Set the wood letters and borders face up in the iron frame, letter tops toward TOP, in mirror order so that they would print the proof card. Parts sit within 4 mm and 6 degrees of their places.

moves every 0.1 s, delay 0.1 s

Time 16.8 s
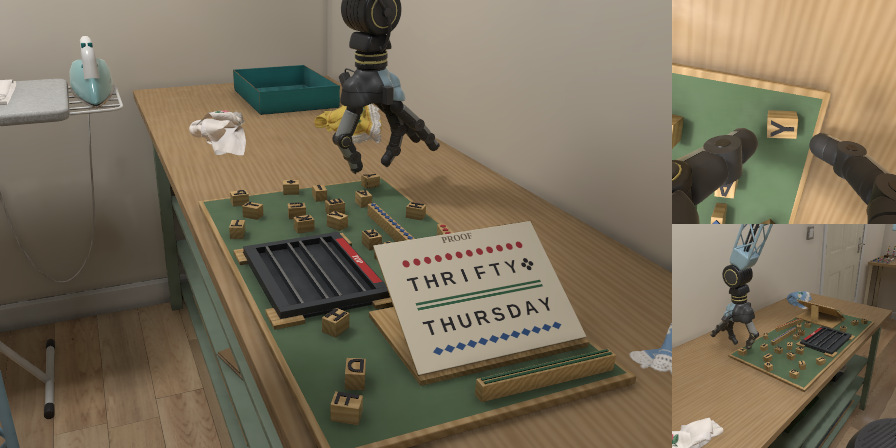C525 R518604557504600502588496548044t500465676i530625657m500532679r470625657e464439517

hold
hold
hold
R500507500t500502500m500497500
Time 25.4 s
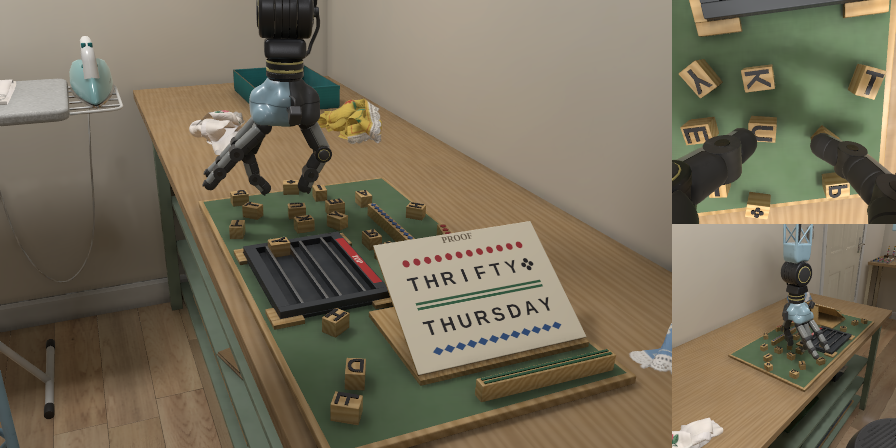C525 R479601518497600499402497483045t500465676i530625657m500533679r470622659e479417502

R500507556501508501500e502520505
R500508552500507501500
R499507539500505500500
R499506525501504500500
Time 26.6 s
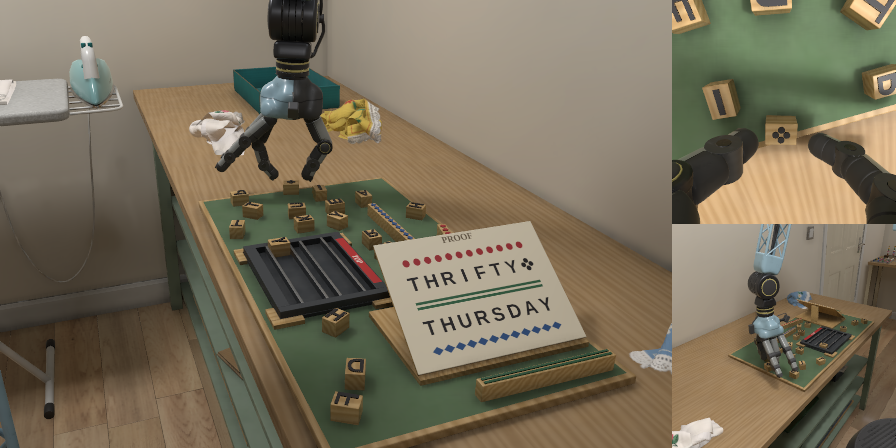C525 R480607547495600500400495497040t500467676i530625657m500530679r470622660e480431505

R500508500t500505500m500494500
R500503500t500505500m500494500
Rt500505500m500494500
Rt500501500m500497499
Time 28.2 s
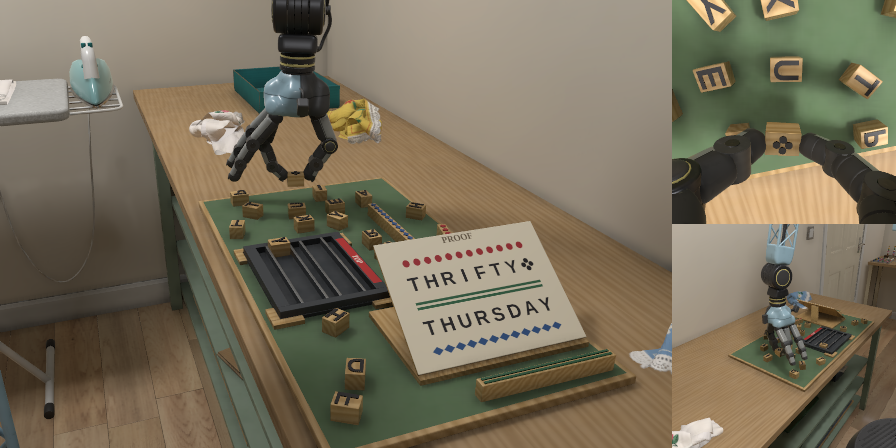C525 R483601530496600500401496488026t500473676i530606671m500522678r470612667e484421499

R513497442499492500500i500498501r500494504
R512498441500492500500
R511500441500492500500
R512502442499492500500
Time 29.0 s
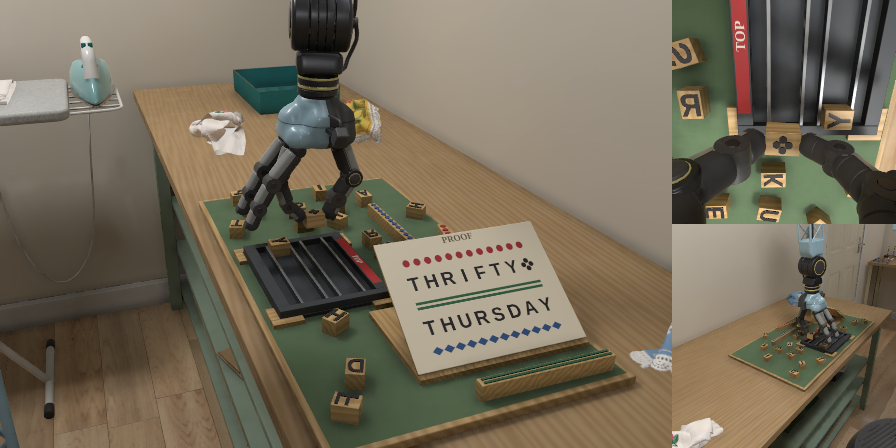C525 R492601485496600499406495466026t500473676i530603672m500522678r470603673e491416489

R501502493499499500500
hold
hold
hold
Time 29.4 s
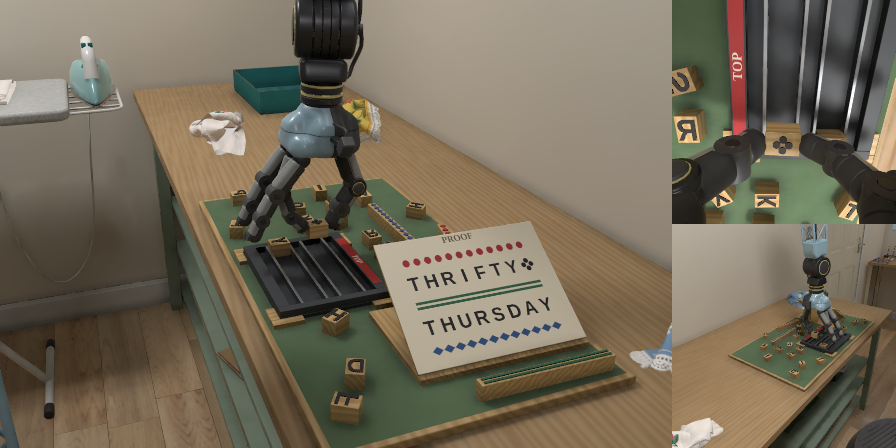C525 R493602480496600498407495465026t500473676i530603672m500522678r470603673e492417489

R500503500500499499500e493504509
R500507500501498498500e486509518
R499511500501498498500e487513518
R500512500
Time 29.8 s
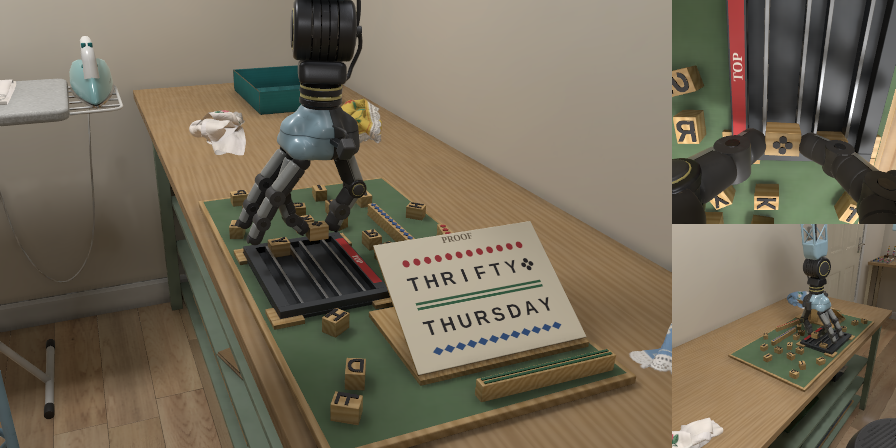C525 R493603480497600498407496463026t500473676i530603672m500522678r470603673e490419492

R501511499
R501508499
R500505500
R499504500
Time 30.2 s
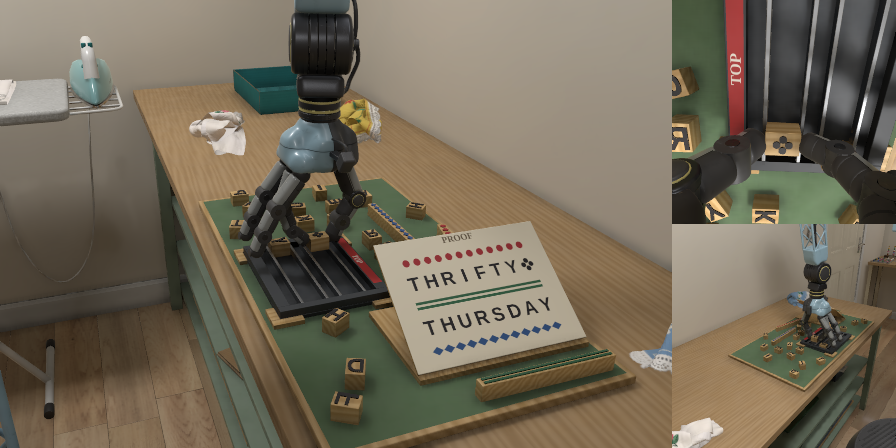C525 R494607480498600499407497463026t500473676i530603672m500522678r470603673e489424495

R499504500
R499504500
hold
hold
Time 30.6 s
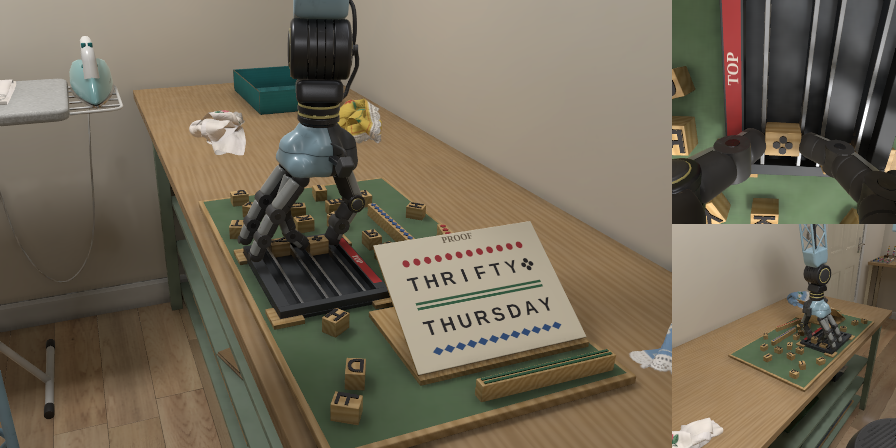C525 R493609480498600499407497463026t500473676i530603672m500522678r470603673e488426496

hold
Rt500502499m500497499
Rt500499500m500499500
Rm500501500
Rt500499500
Rt500499500m500501500
Rm500501500
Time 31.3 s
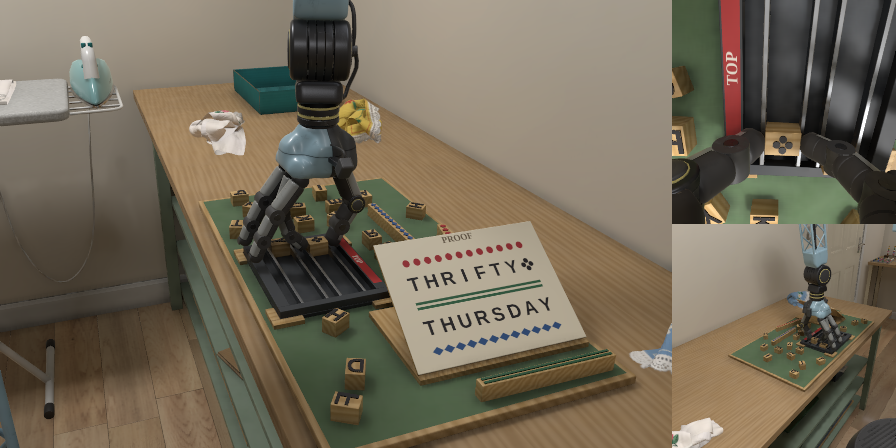C525 R493609480498600499407497463029t500472676i530603672m500524678r470603673e488426496

Rt500498500m500502500
R500500500t500498500
Rt500499500i500508495m500503500r500508495
Ri500513491r500514491
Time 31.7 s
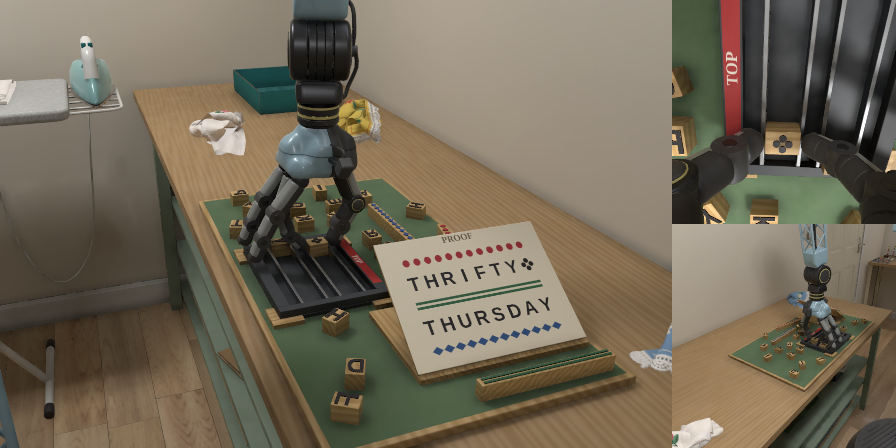C525 R493609480498600499407497463031t500471676i530603672m500525678r470603673e488426496

hold
hold
R500487500t500499500m500501500r500502498
R501476501500501500500t500495500i500504497m500505500r500504497
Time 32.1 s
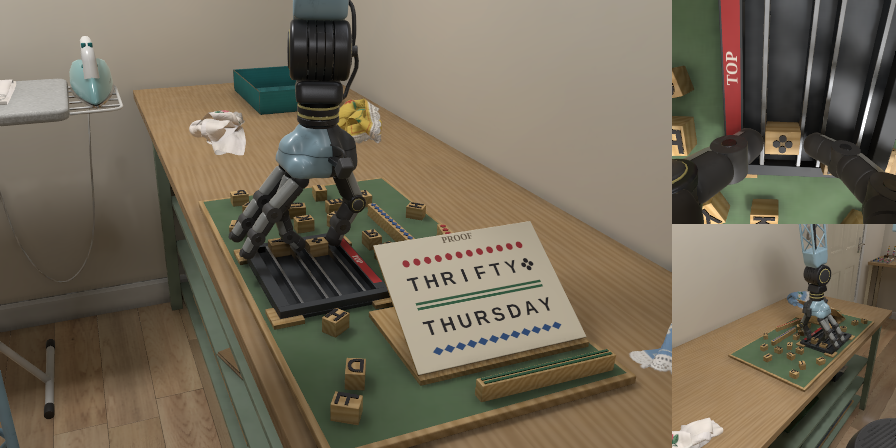C525 R493609480498600499407497463034t500470676i530615665m500527678r470616665e488426496

R502476508500509500500t500494500i500506496m500506500r500506495
R504486515500518500500i500507495r500507494
R507493526500529501500t500498500i500505496
R510496533500537501500r500503497
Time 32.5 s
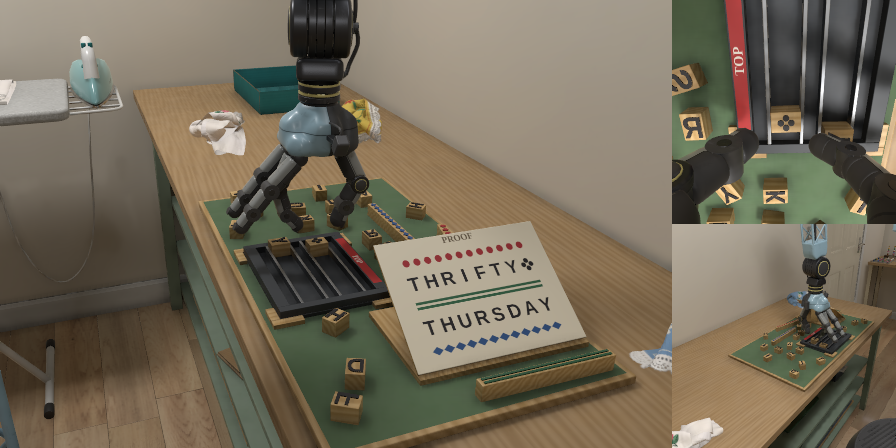C525 R494601483498600499404498474044t500466676i530622659m500532678r470621660e489417491

R511498537500542501500i500501499
R510502537500542501500
R509506537501541501500i500502498r500501499
R509509534501537500500
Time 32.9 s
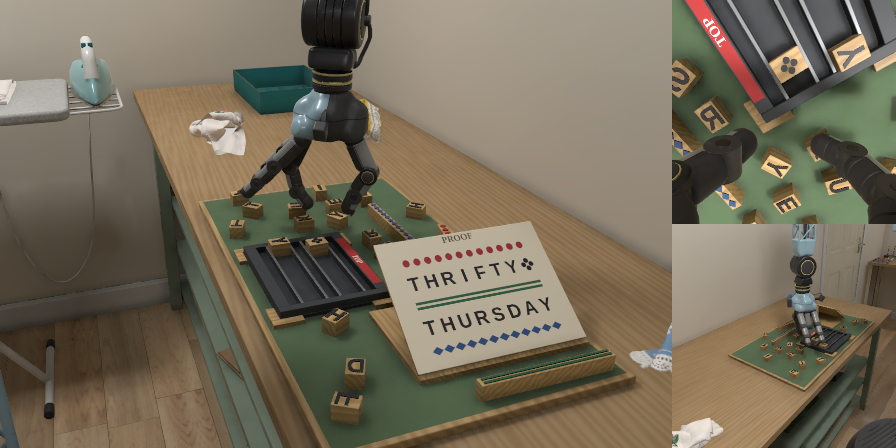C525 R498601497497600500404497528045t500465676i530623659m500533678r470624657e495417485

R507510525501528500500
R504508517501518500500i500503497
R502505507501509500500
hold
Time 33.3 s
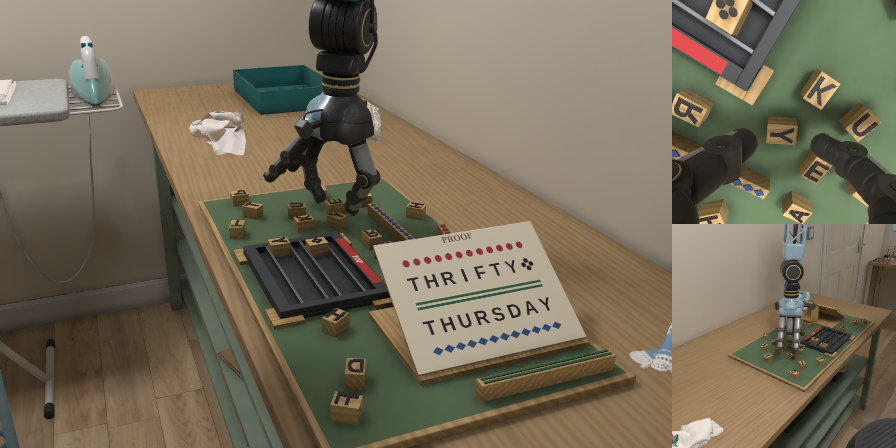C525 R501604508497600502422496563045t500465676i530622659m500533678r470625657e495421487

R500500499500500500500
hold
hold
R500506499t500504500i500502498m500496500
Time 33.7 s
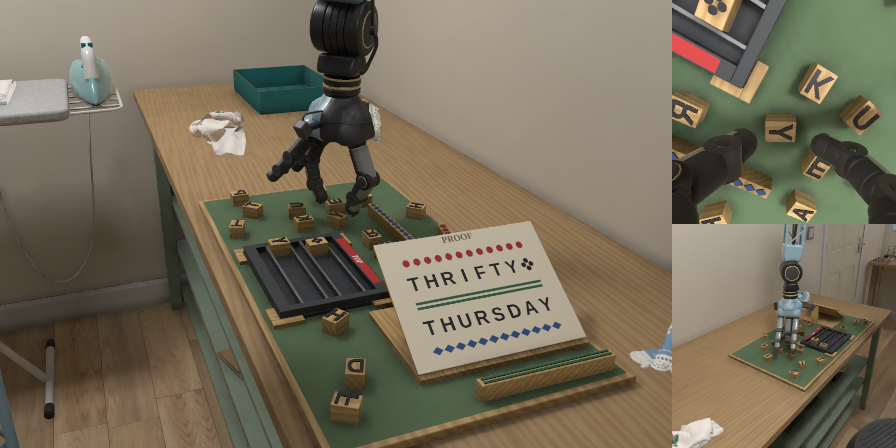C525 R501605509497600503426496567045t500465676i530623659m500533678r470625657e495422487

R501513499t500506500m500494500
R501516499
R501514500t500506500m500494500
R500508500t500506500m500494500
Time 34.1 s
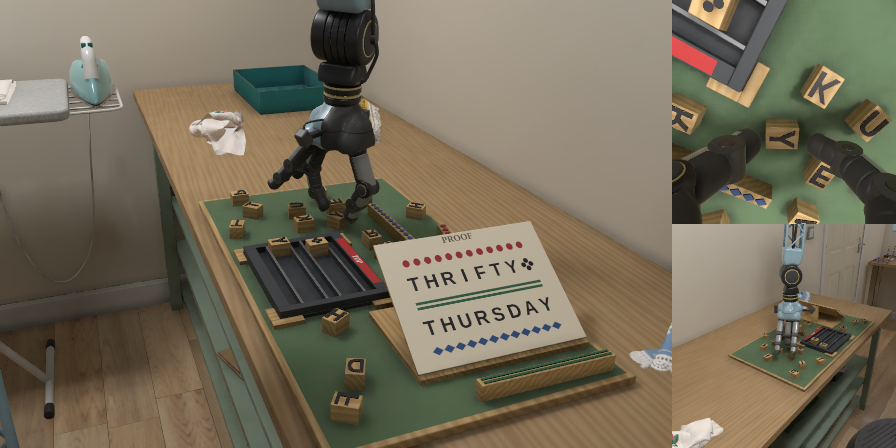C525 R502609509497600503426496567036t500469676i530622660m500529678r470625657e496426488

Rt500505500m500494500
Rt500505500m500494500
Rt500502499m500497499r500500501
Ri500501499m500496498r500496503
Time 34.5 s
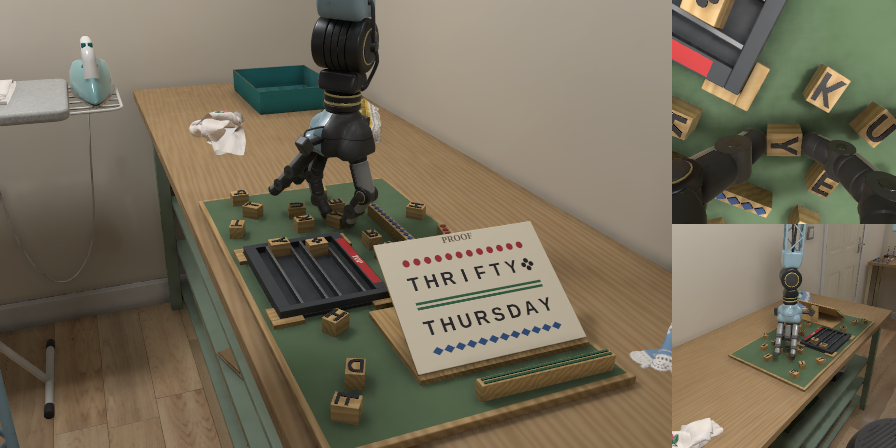C525 R502611509497600503426496567027t500474676i530621660m500524679r470625657e496428488

Ri500499500r500494505
Rr500496504
R500493499t500504499i500499501m500494498r500499500
R500480499t500505499i500499501r500500499
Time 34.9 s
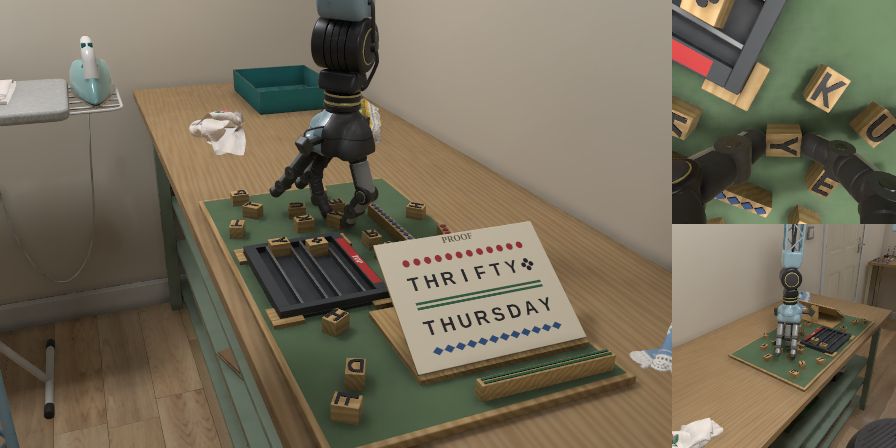C525 R502611509497600503426496567027t500473676i530617663m500524678r470616664e496428488

R500475497500505500500i500499501m500494498r500498501
R498481492500513500500i500497502r500499501
R497490485500524500500
R497492480500534500500
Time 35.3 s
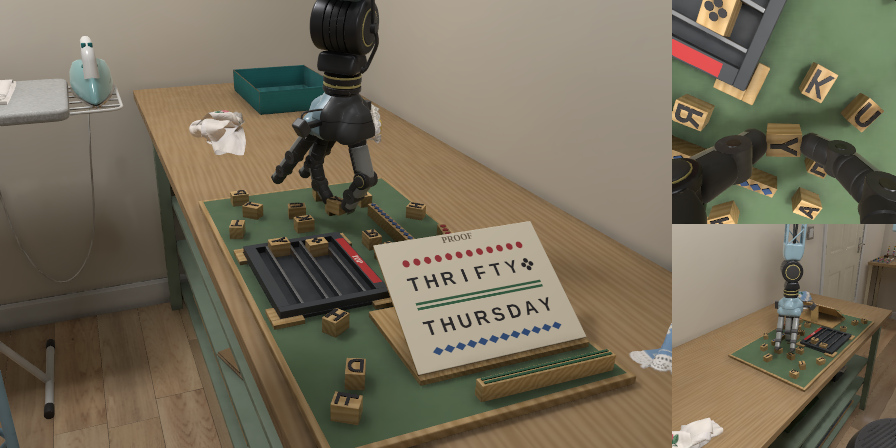C525 R501603507497600503431496572026t500474676i530615665m500523678r470610669e495420487

R496492475500541500500i500496502r500501499
R496493474500543500500i500495503
R496495474500543500500i500494504
R496496475499543500500i500494504r500498501
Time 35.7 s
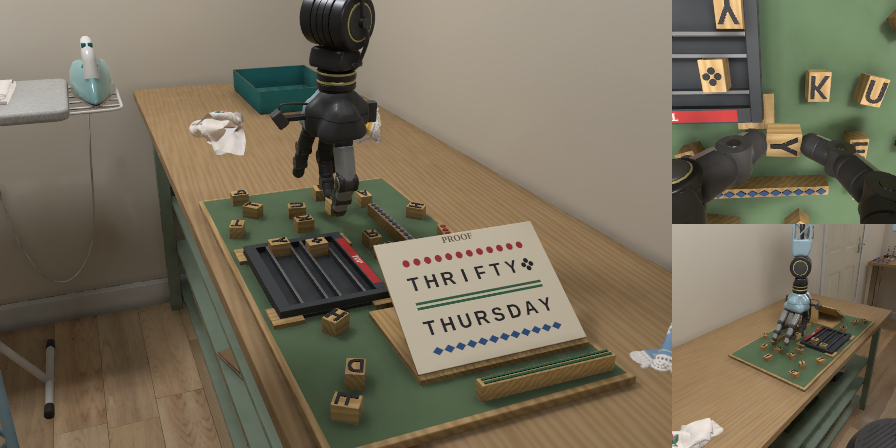C525 R500601500499600505470495595026t500474676i530611667m500523678r470612667e495416485

R496497474499543501500i500495503r500497502
R496499474500543501500r500496502
R497500474500542500500r500496502e516501479
R495502474500542500500i500498501r500496502
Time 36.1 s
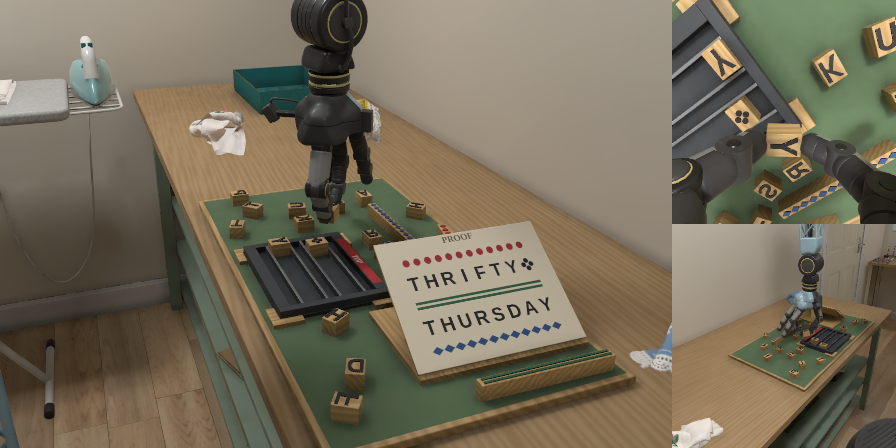C525 R498599488501600504537496593026t500474676i530604672m500523678r470610669e498415480

R495503476500542500500r500495503
R496504476500541500500
R497504480500534500500
R497504485500524500500
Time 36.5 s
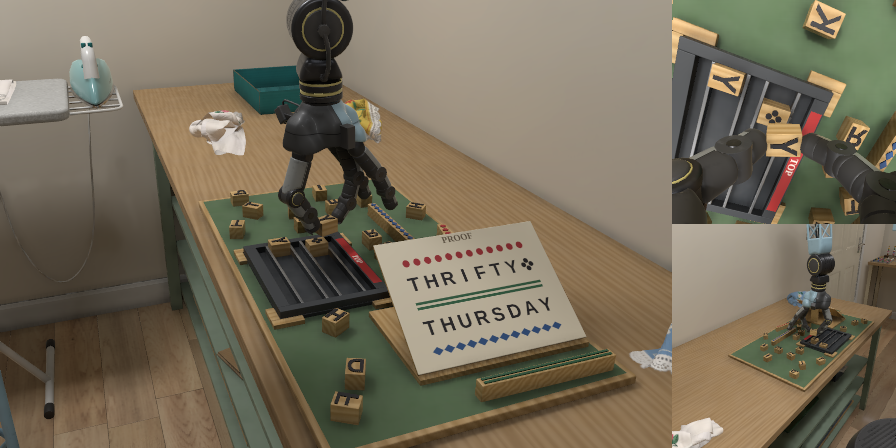C525 R497600478503600503582496556026t500474676i530603673m500523678r470604672e505416470

R498504492500513500500
R500502497500505500500
hold
hold
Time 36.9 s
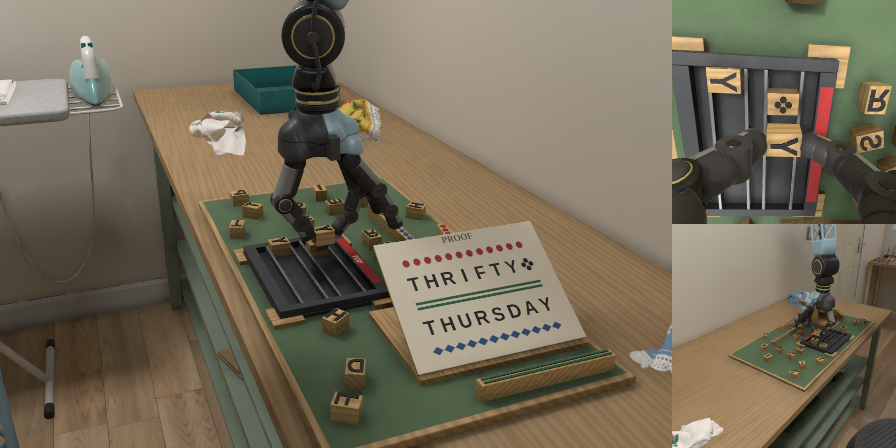C525 R496602474504600502593496536026t500474676i530603673m500523678r470603673e509419465

hold
R499503501499501500500
R498506501499501501500
R498511501
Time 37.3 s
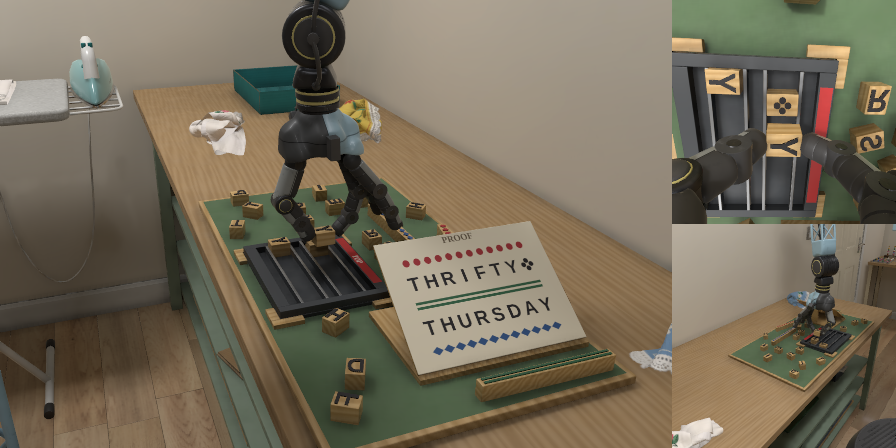C525 R496602474504600502594496535026t500474676i530603673m500523678r470603673e508419465

R500513500
R500511500
R500507500
R500505501
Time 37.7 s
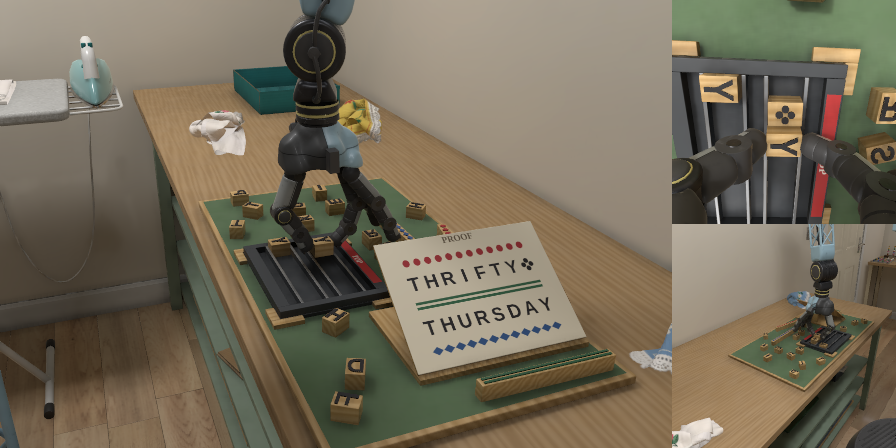C525 R496607475503600501594497535026t500474676i530603673m500523678r470603673e509423467

R499505500
R499504502
R498504506
R496502510
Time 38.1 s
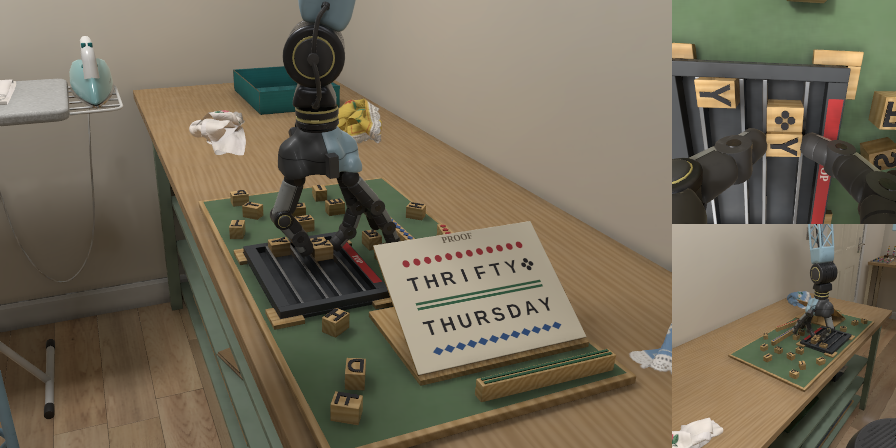C525 R495609475503600501594497535026t500474676i530603673m500523678r470603673e509425467

R495501512
R496500509
hold
hold
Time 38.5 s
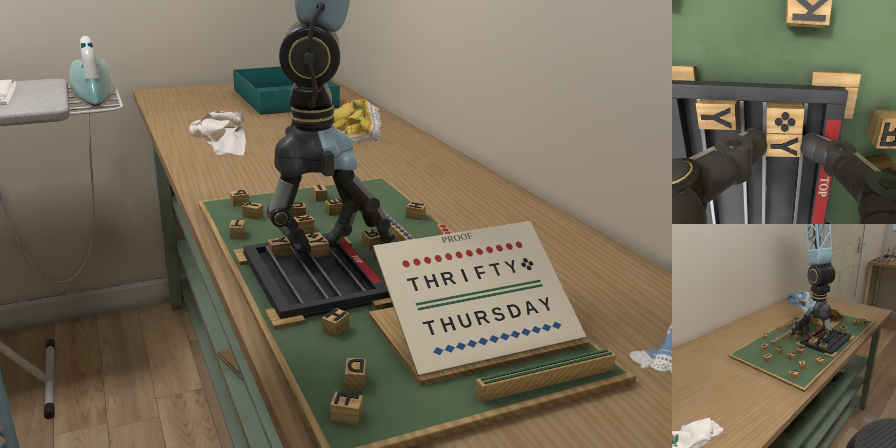C525 R494609479503600501594497535026t500474676i530603673m500523678r470603673e507426471

hold
R500499500t500502499m500497499
Rt500499500m500499500
Rm500501500
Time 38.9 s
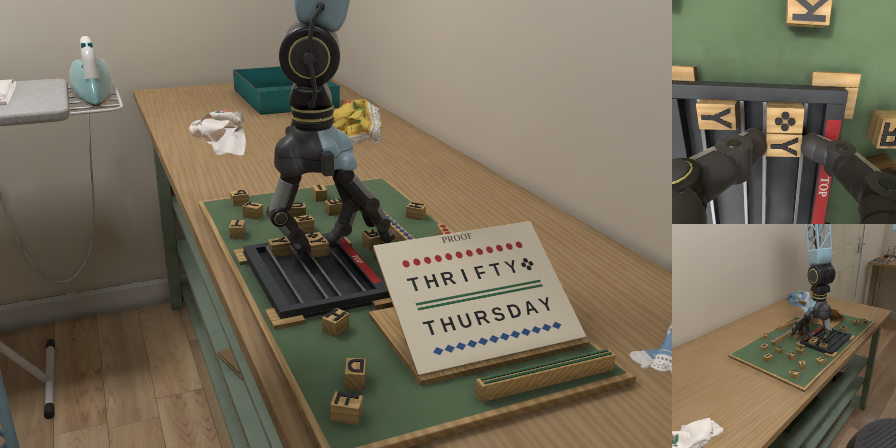C525 R494609479503600501594497535026t500474676i530603673m500524678r470603673e507426471

Rt500499500
Rt500499500m500501500
Rt500498500m500501500
Rt500498500m500502500
hold
Ri500511493r500511493
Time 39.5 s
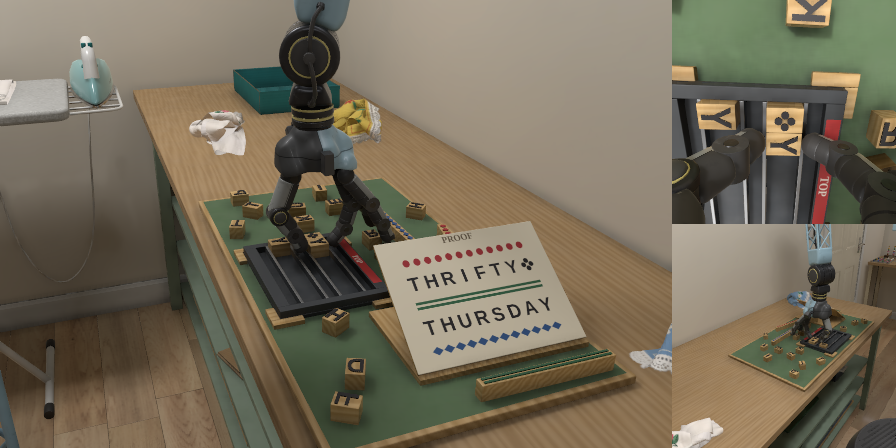C525 R494609479503600501594497535031t500471676i530603673m500526678r470603673e507426471

Ri500516489r500516489
Ri500516489r500516489
Ri500512491r500512491
Ri500508494r500508494
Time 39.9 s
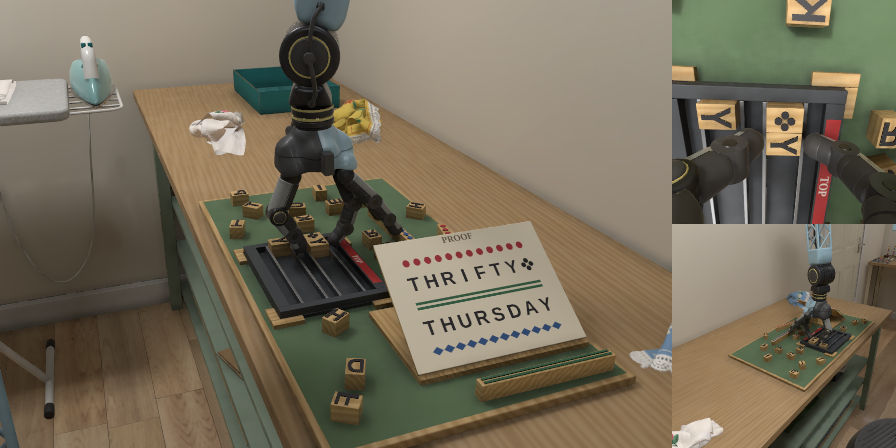C525 R494609479503600501594497535033t500471676i530618663m500527678r470618663e507426471

Ri500505496r500505496
hold
R500498500t500499500i500501499m500501500
R500487500t500495500m500505500
R501477502500502500500t500494500m500506500
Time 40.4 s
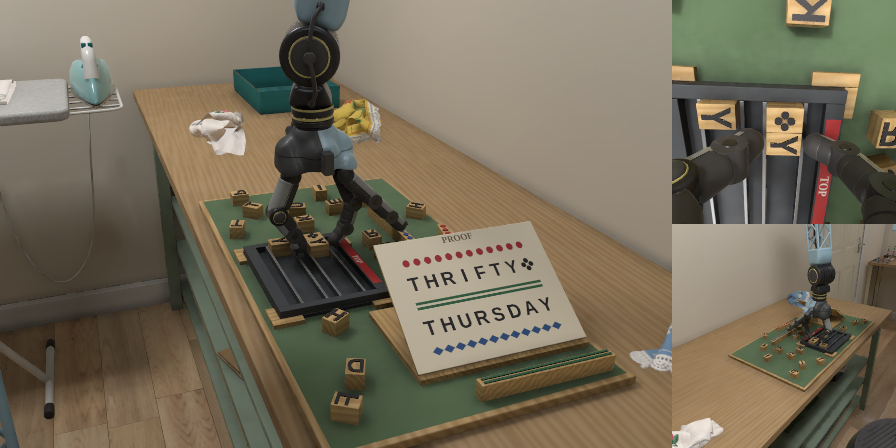C525 R494609479503600501594497535033t500471676i530624658m500527678r470624658e507426471

R504478511500510500500i500502498
R508487523500519500500
R512494532500527500500
R514496536499530499500
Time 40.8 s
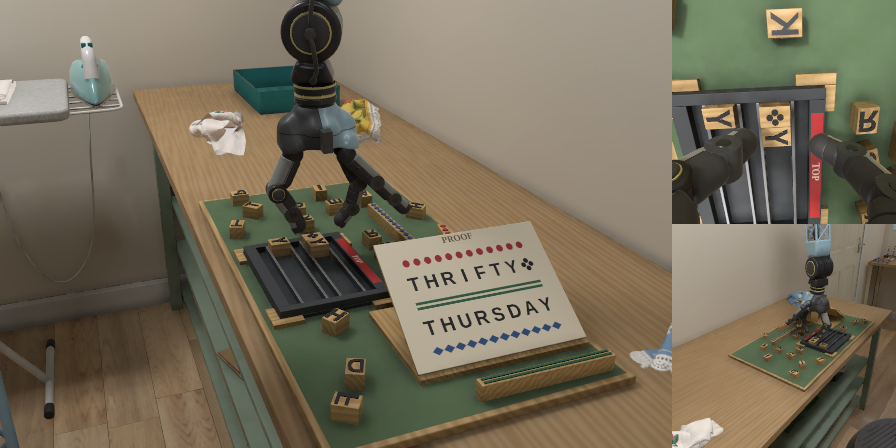C525 R495602483503600501597497522044t500465676i530623659m500533678r470624658e503418474

R513497537499531499500
R512498536500529499500
R512499533500527499500
R512499530500525499500e452507546
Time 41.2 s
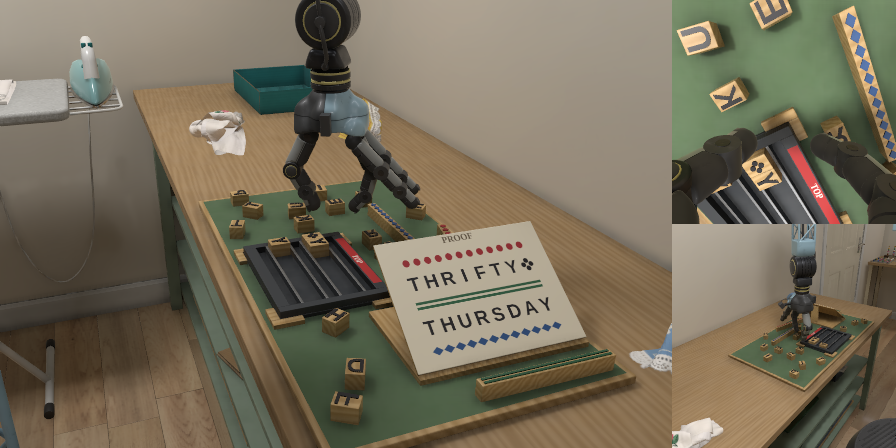C525 R501600498504600499598496480045t500465676i530623659m500533678r470624658e489416492

R511500532500525499500e453510542
R511501532500526499500e456514537
R513503533500528499500e455520536
R513503534500529499500e456525533
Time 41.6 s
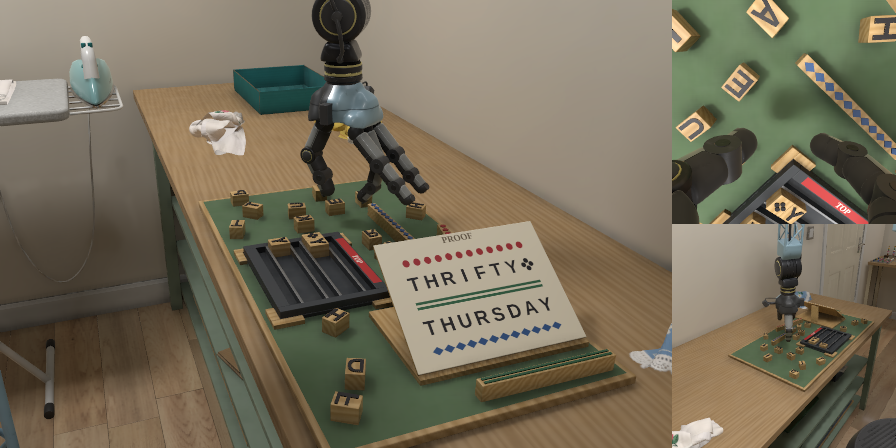C525 R506600511503600498584496447045t500465676i530623659m500533678r470624658e471421509

R513505537500530499500
R514506538500531499500
R513507535500529499500
R510507528500523499500
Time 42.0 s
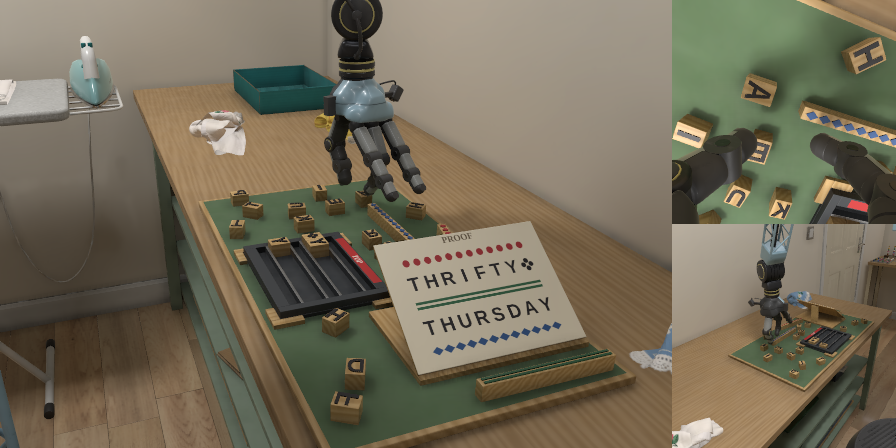C525 R511602525502600496555496417045t500465676i530623659m500533678r470624658e453432522

R507506517500515500500
R503503508500507500500
hold
R500499500501500499500
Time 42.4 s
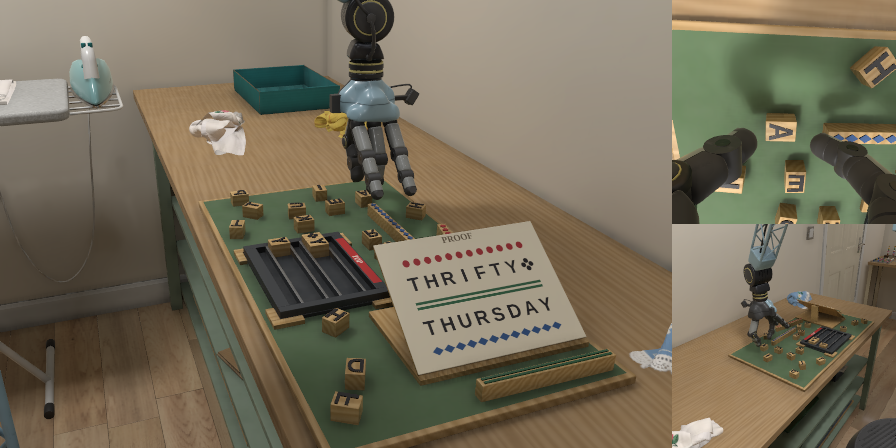C525 R514605533501600495535495406045t500465676i530623659m500533678r470624658e448441525

hold
hold
R499507499t500502500i500502498m500498500
R498513500t500506500m500495500
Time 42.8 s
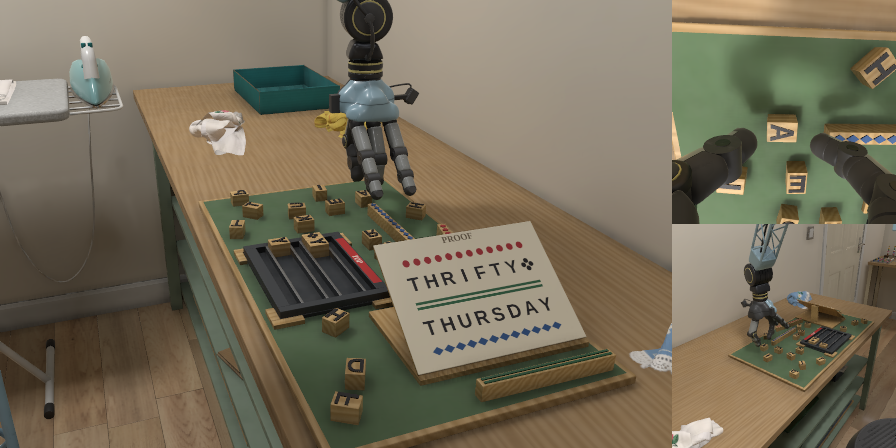C525 R514604533502600496534496406045t500465676i530623659m500533678r470624658e448440525

R499517500m500494500
R500514500t500506500m500495500
R500508499t500506500m500494500
R500502500t500506500m500495500
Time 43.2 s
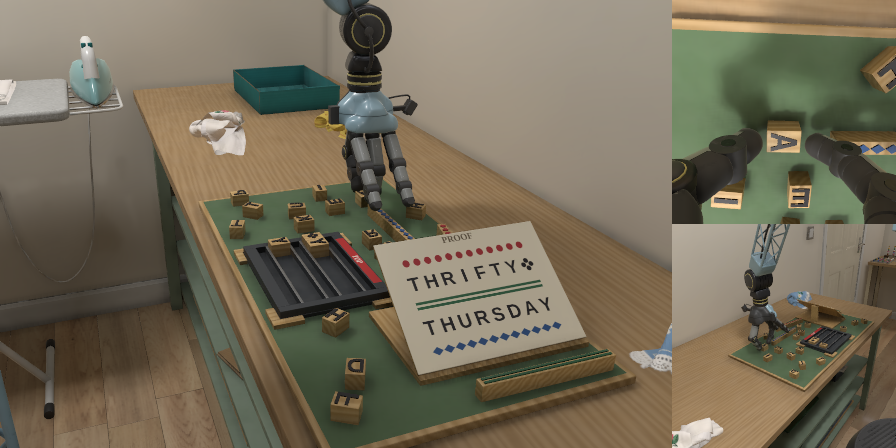C525 R514610533501600496534495406034t500470676i530622659m500528678r470624658e449445525

Rt500506500m500494500
Rt500501500m500499500
Rt500502499i500501499m500496499r500499501
Ri500499500m500496498r500497502
Rt500503499i500499501m500495498r500497503
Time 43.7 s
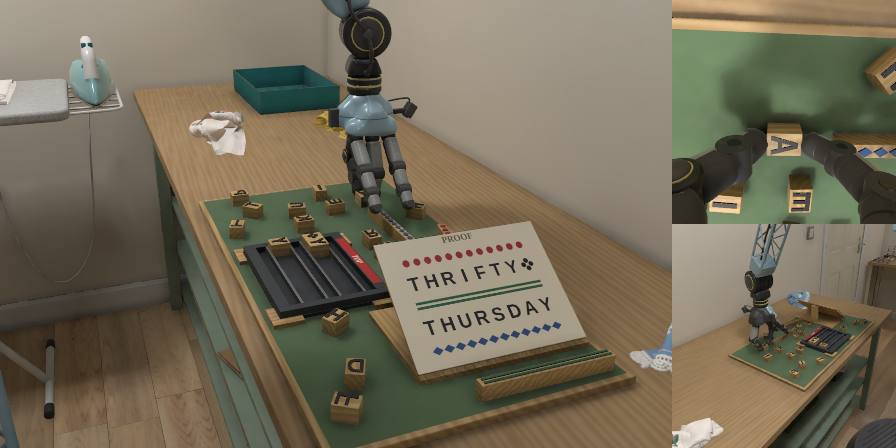C525 R514611533502600496534496406027t500474676i530621660m500524679r470624658e449446525

R500493499t500505499i500499501m500492498r500496503
R500480500t500506498i500498501m500492498r500492506e493486502
R497474494500495500500i500496503
R491480483500488500500i500495503r500492506
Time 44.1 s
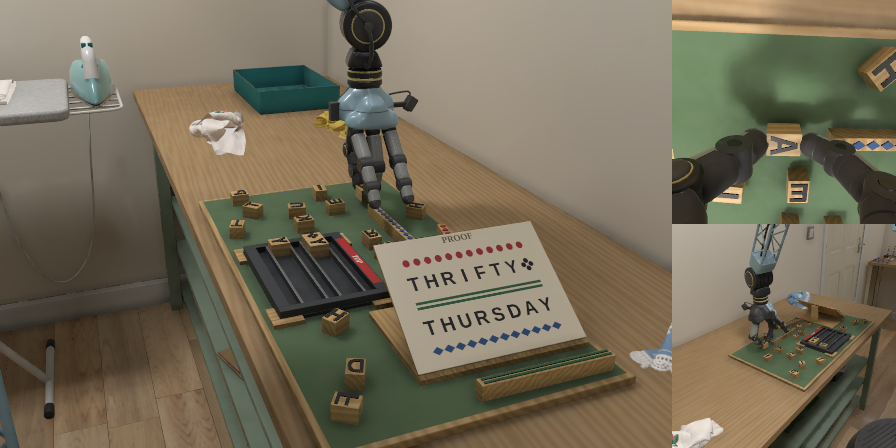C525 R514606533502600496534496406026t500474676i530617663m500523678r470617663e448443525

R487490470500480500500i500493505r500492505e522468487
R484493461499475501500i500493505r500492505e538463477
R481493458499472501500i500492505r500493504e547461469
R480494459500472501500i500495503r500494503e548465465
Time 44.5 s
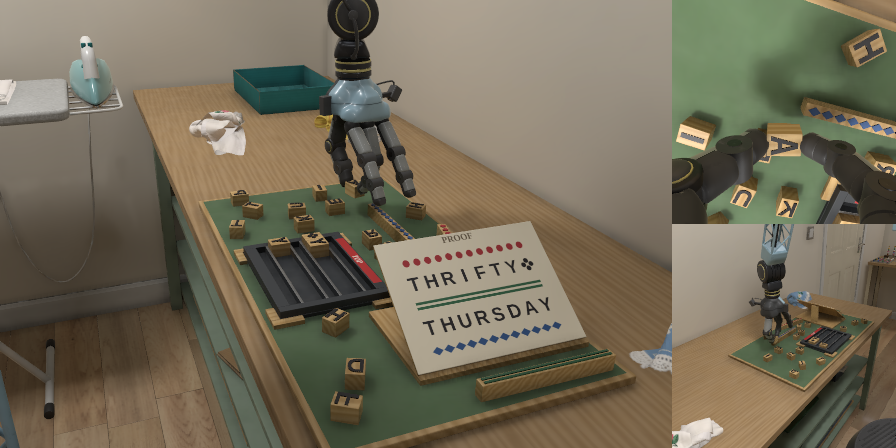C525 R508602521503600496560495420025t500475676i530610668m500524678r470608669e455430520

R481495461500473501500
R482496462500473501500i500497502
R482497461500473501500
R482498460500474501500
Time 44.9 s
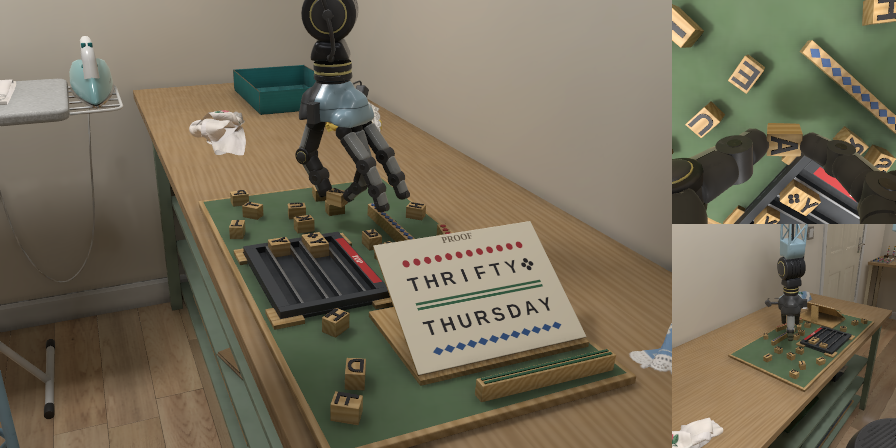C525 R500600506504600498586495449025t500475676i530605671m500524678r470603672e475418505

R481499459500473501500
R478500455500469501500
R476502449500464501500e535504460
R475504446500463501500e530508465
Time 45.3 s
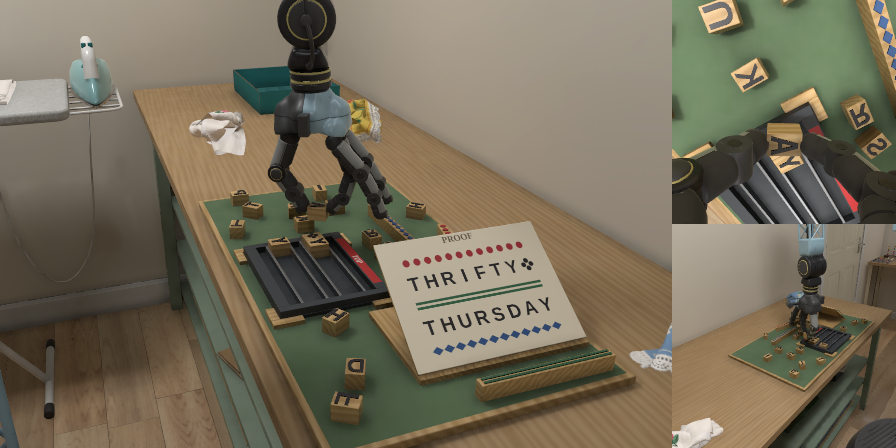C525 R492599489505600499599495488025t500475676i530604672m500524678r470603672e493415486

R476504450500465501500
R481505462500474501500
R488505475500483501500
R495503488
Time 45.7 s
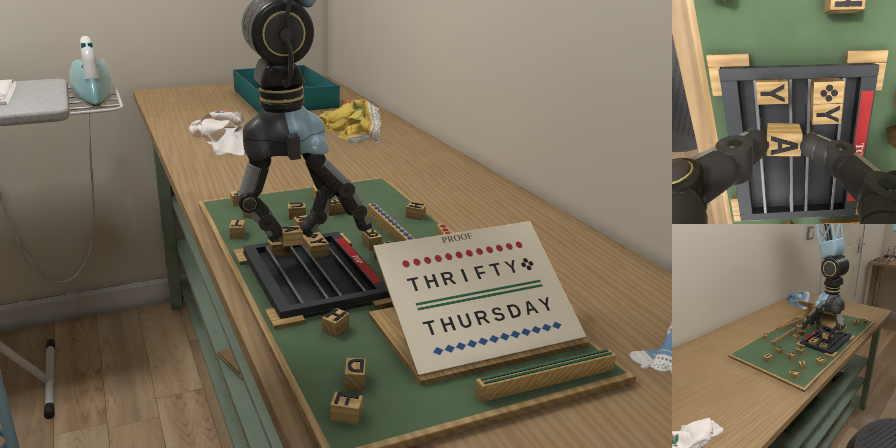C525 R483601471504600502595496531025t500475676i530604672m500524678r470603672e503418474

hold
R499500499
R500500499500500500500
hold
hold
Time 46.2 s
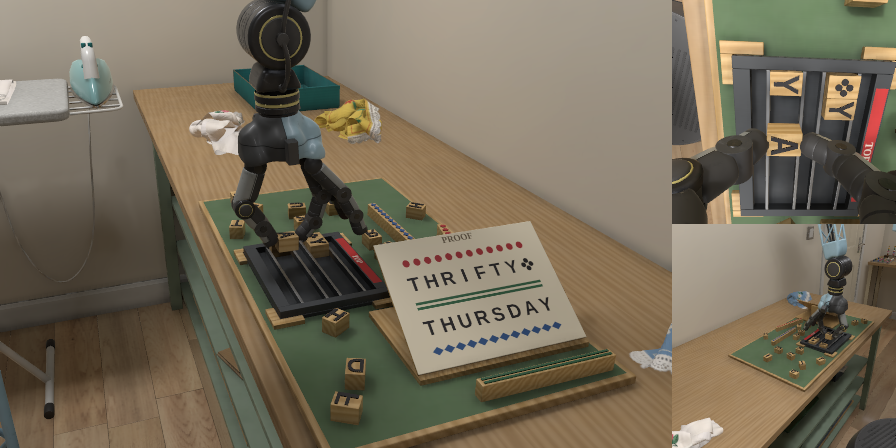C525 R483602469504600502594496535025t500475676i530604672m500524678r470603672e505420472

R500503500500500499500
R500506500501500498500
R499511500
R500513499
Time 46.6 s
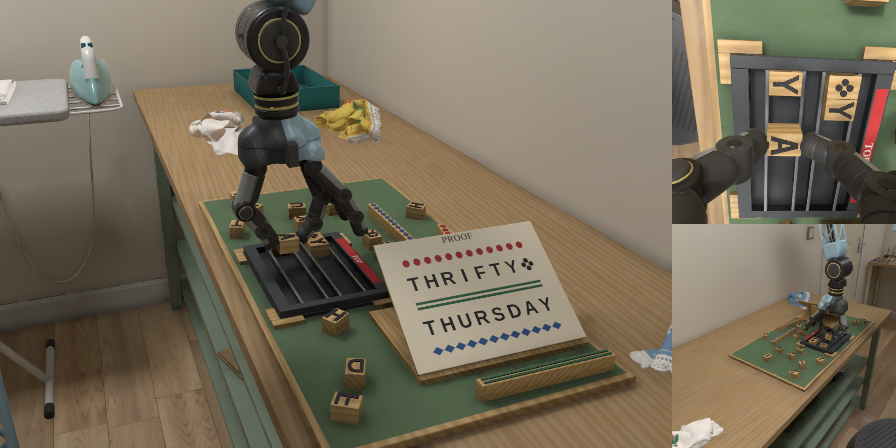C525 R483603469505600502594495535025t500475676i530604672m500524678r470603672e505421473

R500511499
R501507500
R500505500
R499505500
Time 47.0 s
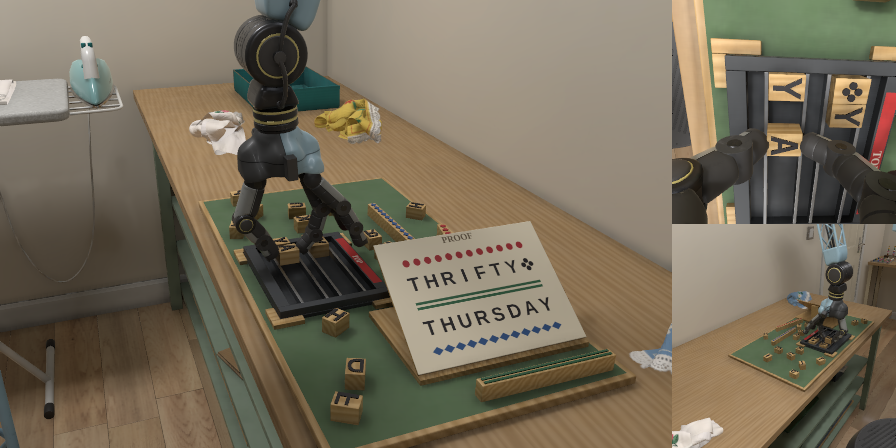C525 R483607469505600503594494535025t500475676i530604672m500524678r470603672e506426472

R499505500
R500504501
hold
R500501500
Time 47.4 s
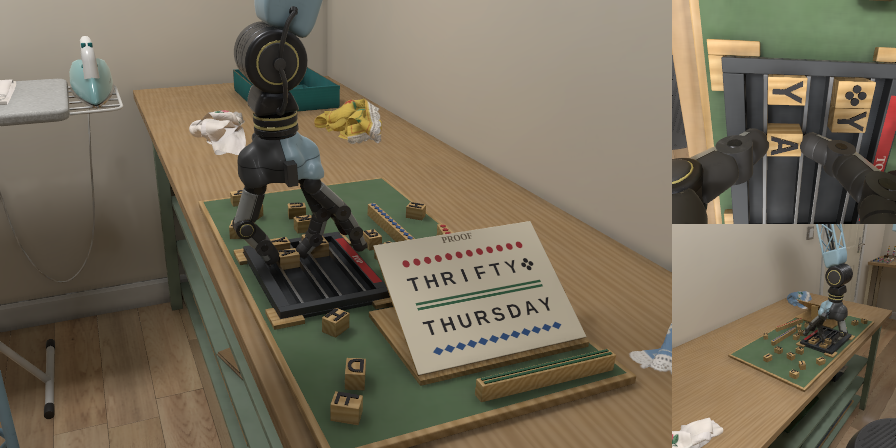C525 R483609469505600503594494535025t500475676i530604672m500524678r470603672e507428473

hold
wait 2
Rt500502500m500496499
Rt500499500m500499500
Rm500501500
